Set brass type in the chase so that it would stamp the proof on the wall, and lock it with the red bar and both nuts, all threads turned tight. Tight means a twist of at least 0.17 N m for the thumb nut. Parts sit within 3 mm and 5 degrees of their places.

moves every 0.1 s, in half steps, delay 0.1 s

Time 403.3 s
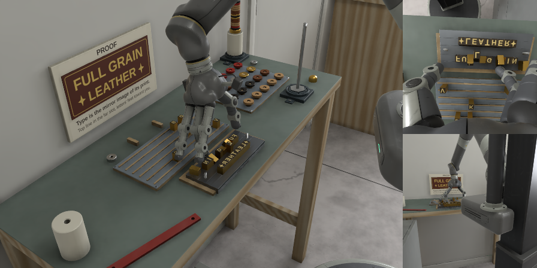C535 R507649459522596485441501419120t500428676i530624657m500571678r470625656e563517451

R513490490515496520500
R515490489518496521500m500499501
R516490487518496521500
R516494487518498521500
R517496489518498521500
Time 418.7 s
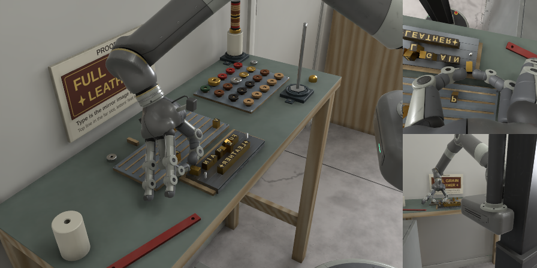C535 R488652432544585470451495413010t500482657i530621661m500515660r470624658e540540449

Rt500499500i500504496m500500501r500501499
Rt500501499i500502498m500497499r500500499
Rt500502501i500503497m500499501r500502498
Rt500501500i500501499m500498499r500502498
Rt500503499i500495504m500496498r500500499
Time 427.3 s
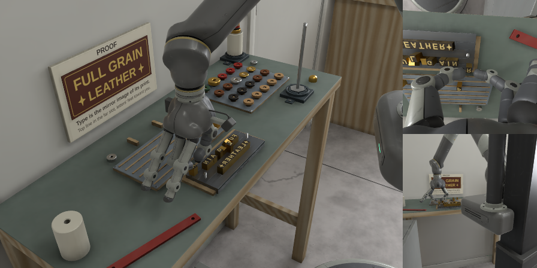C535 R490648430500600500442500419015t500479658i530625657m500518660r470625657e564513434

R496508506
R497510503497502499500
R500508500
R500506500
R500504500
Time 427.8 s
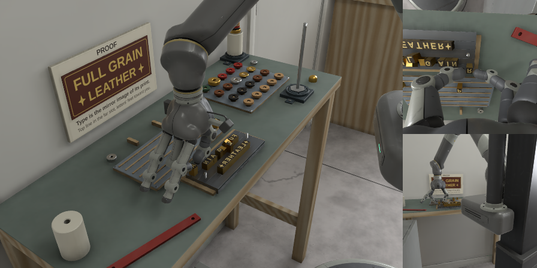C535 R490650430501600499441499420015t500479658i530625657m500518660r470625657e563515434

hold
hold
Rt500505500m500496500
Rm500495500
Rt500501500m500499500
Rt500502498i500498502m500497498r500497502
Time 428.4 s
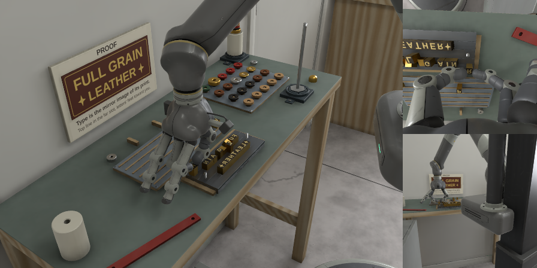C535 R489650430501600499441499420008t500483658i530625657m500514660r470625657e562515434

Rt500502500i500501500m500498500r500500501
Rt500501499i500499501m500497499r500500501
Rt500502499i500496504m500495498r500496504
Rt500502498i500491508r500493506
Rt500503498i500490508m500494497r500490508
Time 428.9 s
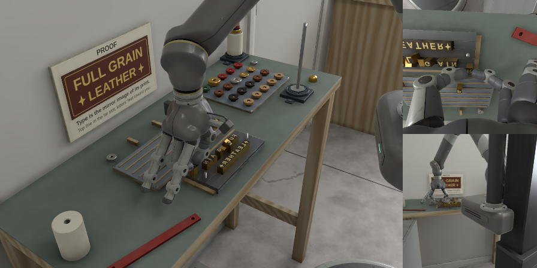C535 R489650430501600499441499420007t500483658i530620661m500513660r470619662e562515434

Ri500491507r500492506
Ri500493505r500495504
R500498500i500494504r500498501
R500494500
R500488500i500495503r500499500
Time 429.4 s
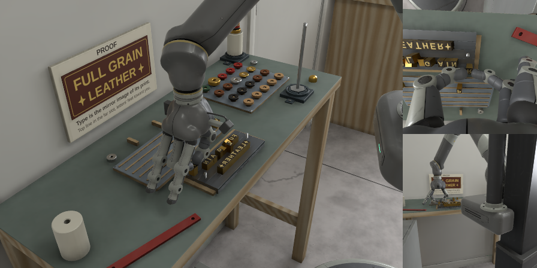C535 R489650430501600499441499420007t500483658i530609670m500513660r470608670e563515434

R501482502i500495503r500495503
R503478503i500495503r500493504
R507478506498498496500
R518484516497498493500i500497502r500496502
R527492528495500493500r500497502
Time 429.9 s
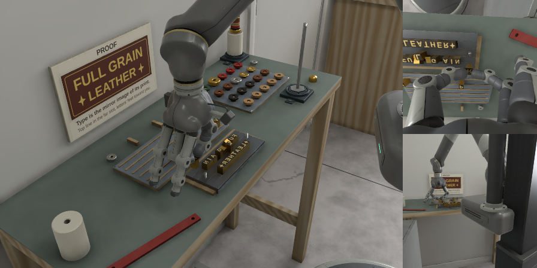C535 R491645432503600498441500419007t500483658i530603673m500513660r470602674e566513436

R539496540495500493500
R546498546494500492500i500500499r500498501
R539500542495500493500i500501499r500500499
R531502532496500495500i500500499r500500499
R520502522i500496502r500498500
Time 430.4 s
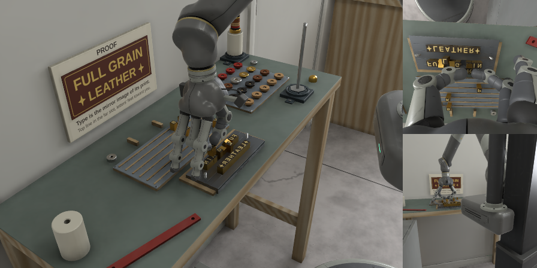C535 R502645442509599493441499419007t500483658i530602673m500513660r470599674e570511441

R512504512r500495502
R504504505i500495502
hold
R500500500502500499500
Ri500498501
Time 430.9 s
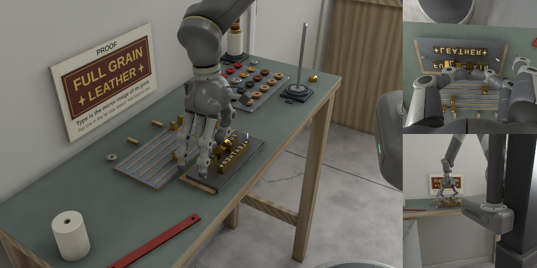C535 R503645444509599493441500419007t500483658i530596676m500513660r470595676e570510442

hold
hold
R500500500
R500502500
hold
R500502500
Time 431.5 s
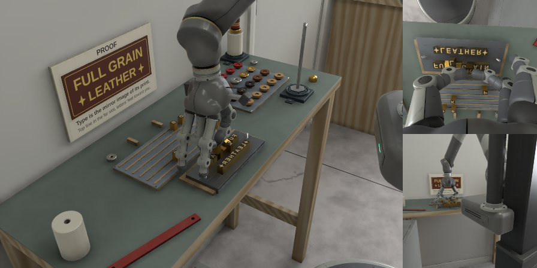C535 R503646444509599493441500419007t500483658i530594677m500513660r470595676e570511442

R500504500
R500504500
hold
hold
R500502500
R500504500
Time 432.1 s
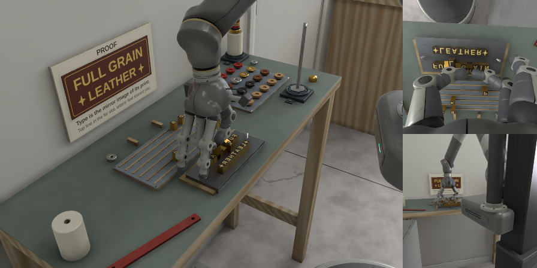C535 R503646444509599493441500419007t500483658i530594677m500513660r470595676e569511442

R500508500
R500510500497500499500
R500510500497500497500
R500510500
R500510500499500498500
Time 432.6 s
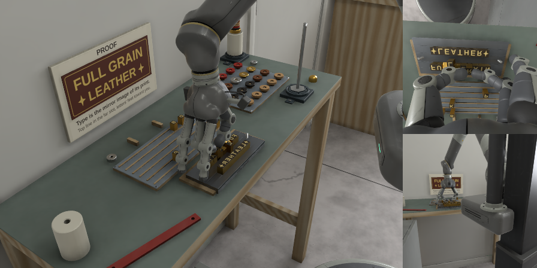C535 R503649444511599492441500419007t500483658i530594677m500513660r470595676e567512443

R500506500
R500504500
hold
hold
hold
hold
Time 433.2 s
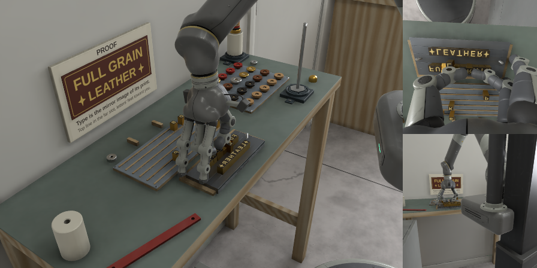C535 R503650444511599492441500419007t500483658i530594677m500513660r470595676e566513443

R499500503
hold
R498500501501500502500
R500500500502500504500
R502500499505500507500
R504500498506500508500
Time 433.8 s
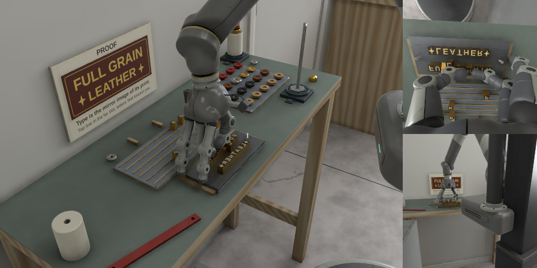C535 R503651444509599493441500419007t500483658i530594677m500513660r470595676e567512442

R503500497507500510500
R503500497507500510500
R504502498508500508500
hold
R500500500
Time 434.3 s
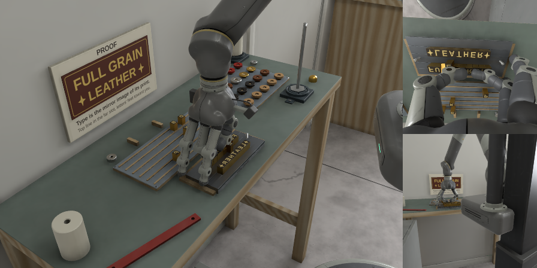C535 R503651444501600499441500419007t500483658i530594677m500513660r470595676e571510439

hold
hold
Rt500503499m500495498
Rt500501499m500498499
Rt500499500m500501500
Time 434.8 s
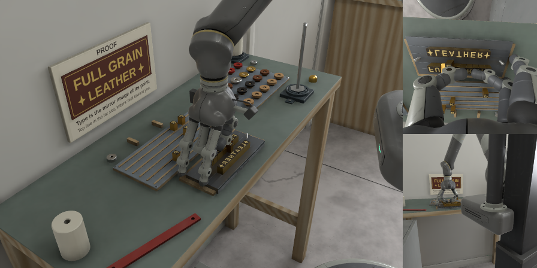C535 R503651444501600499441500419007t500483658i530594677m500513660r470595676e571510439

Rt500498500m500502500
Rt500497500m500504500
Rt500497500m500503500
Rt500499500i500513494m500503500r500512494
Rt500499500
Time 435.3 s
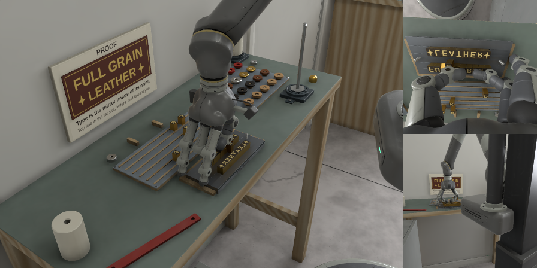C535 R503651444501600499441500419013t500480658i530597676m500516660r470597675e571510439

Rm500501500
Ri500503498
R500498500r500502499
R500496500
R500494500i500505496r500506496
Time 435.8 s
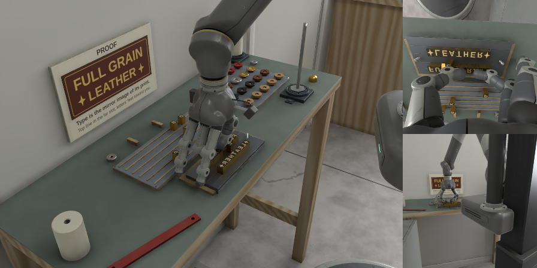C535 R503650444501600499441500419014t500480658i530607671m500517660r470607670e571510439

R500492500i500511492r500511492
R500486500i500514490r500513491
R500482500i500512491r500511492
R501478502500502500500i500507494r500507494
R502482504500516500500i500504496r500503497
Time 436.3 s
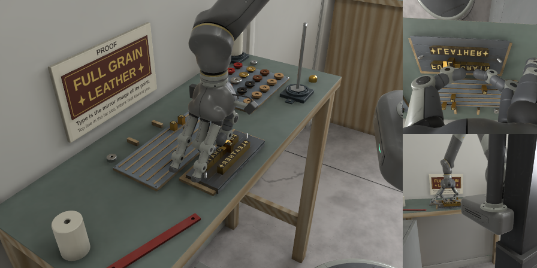C535 R503646444501600499441500419014t500480658i530622660m500517660r470622660e574508439

R503488503500534500500r500504496
R505496502500552500500r500505496
R507498506501566502500
R506500508501576502500
R507500510500582500500r500501499
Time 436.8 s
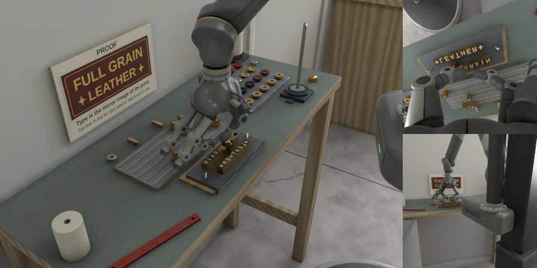C535 R505645445500600499408499460014t500480658i530624657m500517660r470625657e576507436

R508500508500584500500
R509500507502584499500
R509500507502584499500
R508500508500584500500
R508500508500584500500e502500480
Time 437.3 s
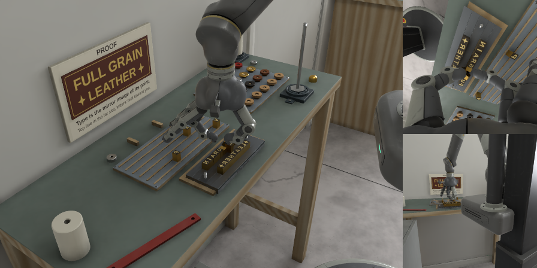C535 R507645447500600500408500539014t500480658i530624657m500517660r470625657e576507432

R510500509500584500500e501500478
R509500507500584500500
R509500507500584500500
R510500509500584500500
R510500509500584500500
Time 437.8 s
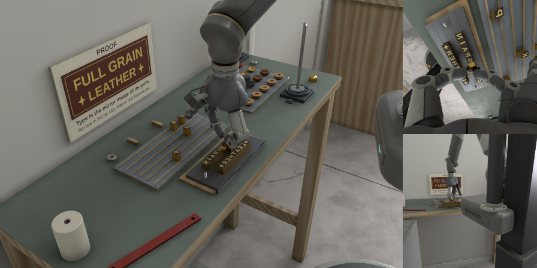C535 R509645450500600500465500594014t500480658i530624657m500517660r470625657e577507427

R509500507500584500500
R507500506500580500500
R507502506500574500500
R509506505500566500500
R506508504500552500500
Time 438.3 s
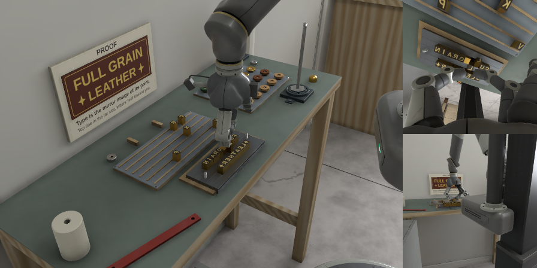C535 R512645451500600500537500593014t500480658i530624657m500517660r470625657e577507423

R503508503500538500500
R503508501500522500500
R501506502500512500500
R501504502
R500502500
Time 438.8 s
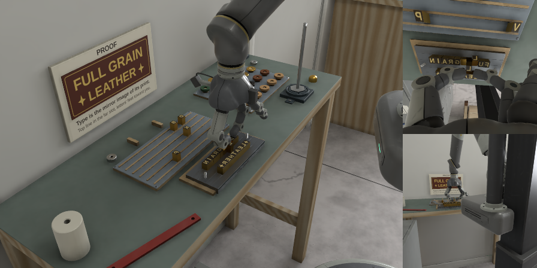C535 R512647452500600500556500583014t500480658i530624657m500517660r470625657e575508421

hold
hold
R499506498500502500500
R499512498
R500512500
R500508500501500502500
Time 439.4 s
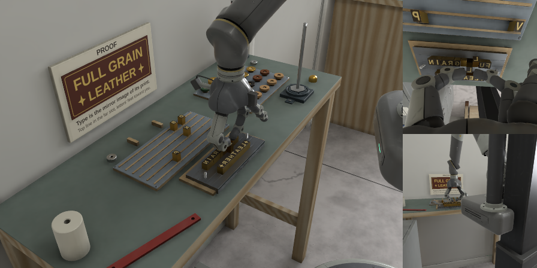C535 R512649452500600500556500583014t500480658i530624657m500517660r470625657e574509421

R500504500
R500502500
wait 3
R500500500t500501500m500499500
Rt500502499i500497503m500496498r500497502
Rt500503500i500501500m500497500r500500499
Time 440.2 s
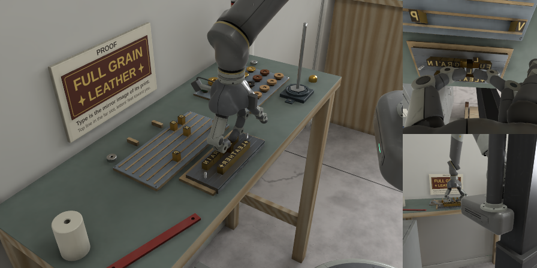C535 R512650452499600500556500583013t500480658i530624657m500517660r470624657e573509421

Rt500501500i500501500m500499500r500500499
Rt500503499i500496503m500497499r500497503
Rt500499500i500499500m500500501r500501499
Rt500501499i500500499m500497499r500499501
Rt500502501i500506495m500499501r500503498
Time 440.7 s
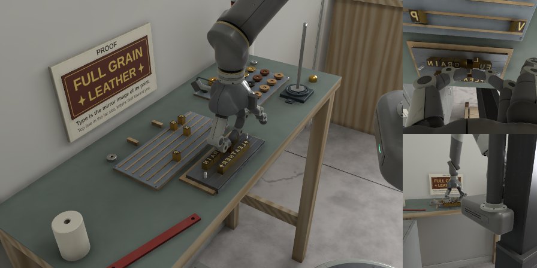C535 R512650452499600500556500583008t500482657i530618663m500514659r470622659e573509421

Rt500501500i500506495m500498499r500501500
Rt500503499i500502498m500496498r500495505
Ri500494505m500495497r500492506
Rt500504498i500492507r500491507
R497498503497502497500i500492506r500492506
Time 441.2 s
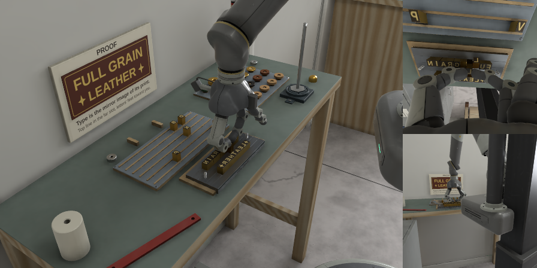C535 R512650452499600500556500583007t500483658i530619662m500513659r470618663e573509421

R492498508492504491500i500492506r500492505
R489498509489504485500i500495504r500492505
R489500509489502485500i500498501r500492505
R492502506491502489500m500494498r500492505
R495502504i500499501r500492505
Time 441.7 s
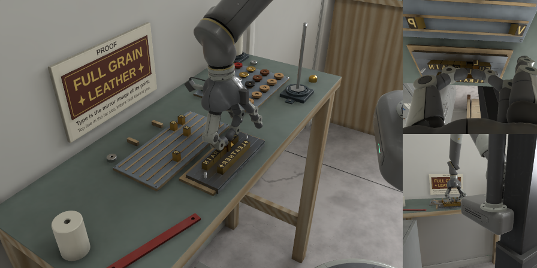C535 R510650453509599493559501581007t500483658i530608670m500513659r470606670e566513423

R499502503i500496502r500492504
hold
hold
R500500500i500496502r500497501
Ri500495502
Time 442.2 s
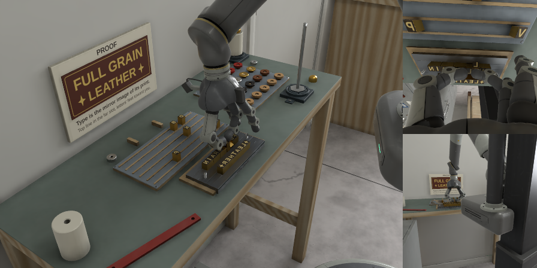C535 R510650453510599491559501581007t500483658i530603673m500513660r470596675e565514424

hold
R498500501i500496502
R497500503i500496502
R497500503
R498500501503500503500
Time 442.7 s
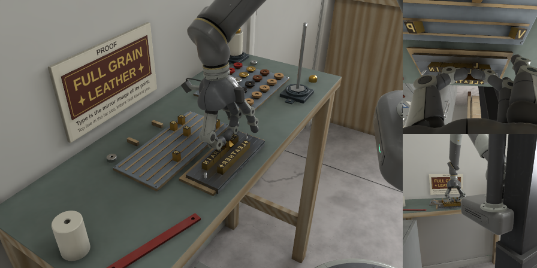C535 R509650454510599491559501581007t500483658i530596676m500513660r470595676e565514424

R500502500504500505500
R504502498506500508500
R504500498508500509500
R503500497508500509500
R503500497506500508500
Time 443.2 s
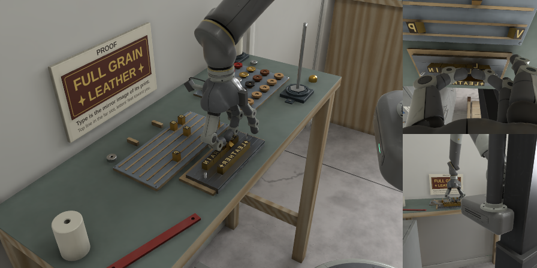C535 R509651453503600497559500581007t500483658i530595676m500513660r470595676e568511422

R501500497505500507500t500503498i500501499m500495497r500501499
hold
Ri500502499r500502499
hold
hold
